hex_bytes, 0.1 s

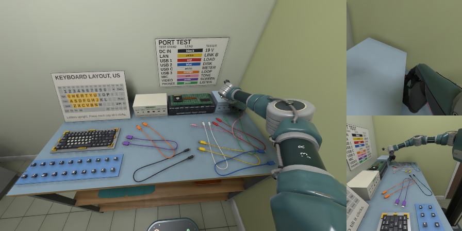R 415 529 577, 10 97 21, 99 -8 -13, 0, tips 13 37 106, 19 54 109, 7 45 63, -10 43 56, -22 42 51. Base. Head -4 45. Camera 569, 0 71 71, 100 0 0

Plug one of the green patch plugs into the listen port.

8067FF808800800800FFF8008008008008008008008008008008008008008008008027FF803800800
